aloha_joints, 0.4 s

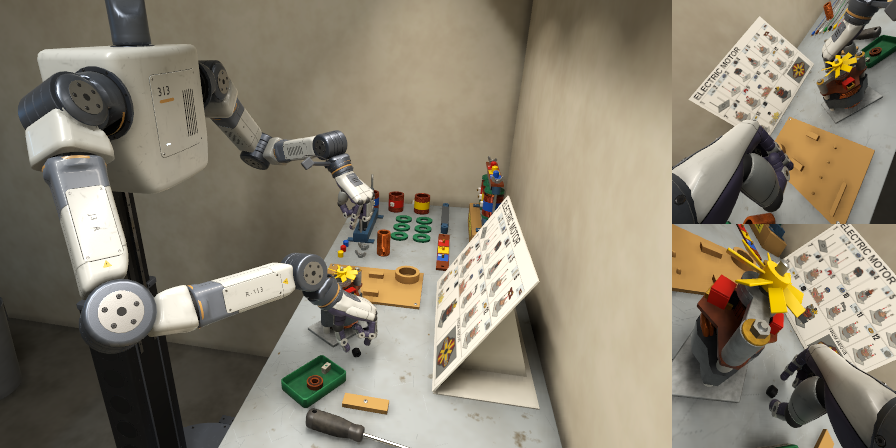R joints 27 29 -58 95 20 -52 22, 517 -69 35, 8 -6 -100, 82 58 3, 19, tips 15 23 124, 15 70 125, 7 44 75, -10 40 66, -21 39 60. L joints 1 47 -13 123 47 -69 3, 443 251 162, -3 1 -100, -87 49 3, 0, tips 21 -43 80, 18 -44 123, 6 -44 74, -10 -41 66, -22 -39 60. Torso joints 906. Base. Camera 668 -846 644, -22 89 -39, 97 24 -1
[0.021, 0.827, -0.222, 2.146, 0.814, -1.206, 0.061, 0.00, 0.021, -0.043, 0.080, 0.018, -0.044, 0.123, 0.006, -0.044, 0.074, -0.010, -0.041, 0.066, -0.022, -0.039, 0.060, 0.475, 0.502, -1.015, 1.665, 0.341, -0.908, 0.382, 0.20, 0.015, 0.023, 0.124, 0.015, 0.070, 0.125, 0.007, 0.044, 0.075, -0.010, 0.040, 0.066, -0.021, 0.039, 0.060, 0.906, 0.000, 0.000, 0.000]

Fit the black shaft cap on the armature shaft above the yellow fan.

[0.022, 0.827, -0.222, 2.146, 0.813, -1.207, 0.061, 0.00, 0.021, -0.044, 0.080, 0.018, -0.046, 0.123, 0.006, -0.044, 0.074, -0.010, -0.041, 0.066, -0.022, -0.039, 0.059, 0.426, 0.427, -1.018, 1.675, 0.056, -1.037, 0.503, 0.19, 0.015, 0.023, 0.124, 0.015, 0.070, 0.125, 0.007, 0.044, 0.075, -0.010, 0.040, 0.066, -0.021, 0.039, 0.060, 0.906, 0.000, 0.000, 0.000]
